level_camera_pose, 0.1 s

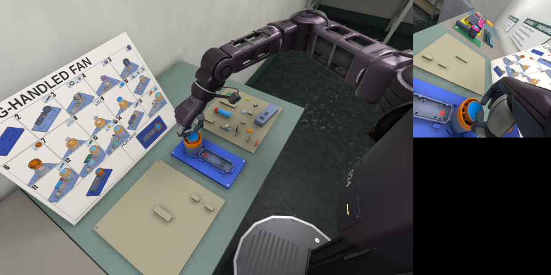R -52 479 383, 0 100 -1, -81 0 -58, 5, tips 14 26 90, 15 51 91, 5 37 62, -9 34 55, -18 33 50. Base. Camera 561, -2 79 61, 100 2 0
R487620346500600499419500442005t500500500i500500500m500500500r500500500l500500500 B500500500

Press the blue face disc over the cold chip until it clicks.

R487620346500600499419500442004t500501500i500501500m500501500l501500500
